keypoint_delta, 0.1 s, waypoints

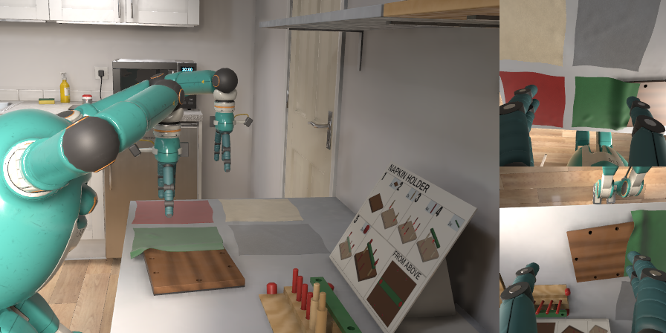R -174 356 1215, 0 100 0, -18 0 98, 126, tips 0 -75 146, 12 74 147, -12 74 147. L -67 349 1613, 0 100 0, 18 0 -98, 126, tips 0 75 145, 12 -74 147, -12 -74 147. Base. Camera 559, 1 22 98, 100 -3 0

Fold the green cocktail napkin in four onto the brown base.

R500500500 L500500500 B500523500
